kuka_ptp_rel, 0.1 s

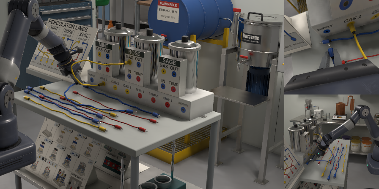R joints -28 46 75 -28 34 48, 634 240 50, 53 -1 -85, 0 -100 1, 15. Torso joints 489. Base. Camera -716 -1407 703, 70 64 -32, 68 -73 2

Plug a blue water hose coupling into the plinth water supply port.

PTP_REL {A1 0.03, A2 0.07, A3 -0.05, A4 0.01, A5 -0.02, A6 -0.03}
GRIP(0.2)
